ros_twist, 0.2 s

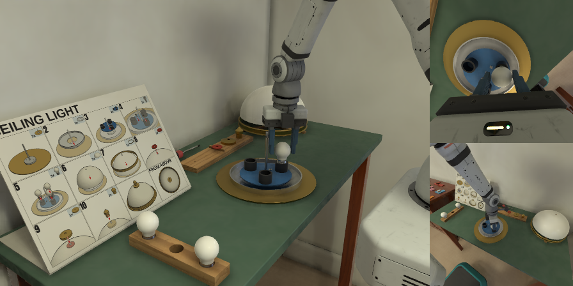R 503 -134 84, 1 0 -100, -72 -70 -1, 49. Base. Camera -10 744 497, 61 -70 -37, -76 -65 -1

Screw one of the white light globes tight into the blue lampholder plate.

twist: {linear: {x: 0.001, y: 0.002, z: 0.000}, angular: {x: 0.00, y: 0.00, z: 0.23}}
gripper: {position: 0.045}
cmd_vel: {linear: {x: 0.000, y: 0.000}, angular: {z: 0.00}}
